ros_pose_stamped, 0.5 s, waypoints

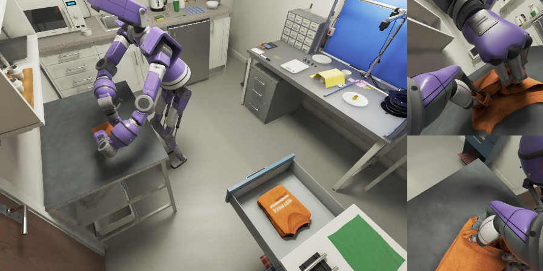R 405 217 46, 1 -42 -91, -2 91 -42, 1, tips 15 32 125, 21 48 125, 4 50 126, -13 47 122. L 513 215 45, 1 -52 -85, -2 85 -52, 0, tips 15 -37 125, 22 -53 126, 3 -51 127, -12 -47 122. Base. Camera 535 1196 973, -41 -52 -75, -79 61 0
right_pose: {position: {x: 0.4048, y: 0.2174, z: 0.0457}, orientation: {x: -0.009, y: 0.977, z: -0.213, w: 0.002}}
right_gripper: {position: 0.0013}
right_thumb: {thumb_x: 0.0149, thumb_y: 0.0325, thumb_z: 0.1253}
right_index: {index_x: 0.0214, index_y: 0.0478, index_z: 0.1249}
right_middle: {middle_x: 0.0045, middle_y: 0.0498, middle_z: 0.1255}
right_ring: {ring_x: -0.0127, ring_y: 0.0472, ring_z: 0.1222}
left_pose: {position: {x: 0.5134, y: 0.2148, z: 0.0452}, orientation: {x: -0.009, y: 0.962, z: -0.272, w: 0.001}}
left_gripper: {position: 0.0000}
left_thumb: {thumb_x: 0.0146, thumb_y: -0.0371, thumb_z: 0.1248}
left_index: {index_x: 0.0219, index_y: -0.0525, index_z: 0.1263}
left_middle: {middle_x: 0.0027, middle_y: -0.0514, middle_z: 0.1272}
left_ring: {ring_x: -0.0125, ring_y: -0.0470, ring_z: 0.1220}
base: {forward: 0.0000, left: 0.0000, turn_left: 0.000}

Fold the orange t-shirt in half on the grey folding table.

right_pose: {position: {x: 0.4049, y: 0.2200, z: 0.0422}, orientation: {x: -0.008, y: 0.977, z: -0.213, w: 0.003}}
right_gripper: {position: 0.0000}
right_thumb: {thumb_x: 0.0208, thumb_y: 0.0773, thumb_z: 0.1021}
right_index: {index_x: 0.0173, index_y: 0.0240, index_z: 0.1119}
right_middle: {middle_x: 0.0050, middle_y: 0.0373, middle_z: 0.1189}
right_ring: {ring_x: -0.0126, ring_y: 0.0467, ring_z: 0.1219}
left_pose: {position: {x: 0.5132, y: 0.2170, z: 0.0413}, orientation: {x: -0.008, y: 0.963, z: -0.270, w: 0.003}}
left_thumb: {thumb_x: 0.0204, thumb_y: -0.0797, thumb_z: 0.1015}
left_index: {index_x: 0.0183, index_y: -0.0255, index_z: 0.1133}
left_middle: {middle_x: 0.0056, middle_y: -0.0351, middle_z: 0.1186}
left_ring: {ring_x: -0.0124, ring_y: -0.0468, ring_z: 0.1219}
base: {forward: -0.0004, left: 0.0000, turn_left: 0.000}
